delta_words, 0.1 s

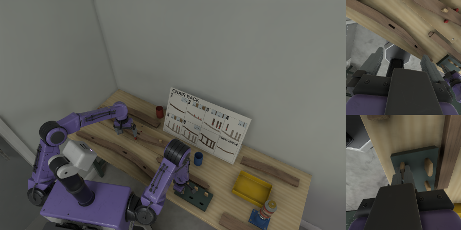R 13 1332 554, 1 100 0, 53 0 85, 9. L -304 1088 805, 0 100 0, 99 0 -17, 94. Base. Camera 1381, -2 76 65, 100 3 0

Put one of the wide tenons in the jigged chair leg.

R up 12 close 9 L right 0
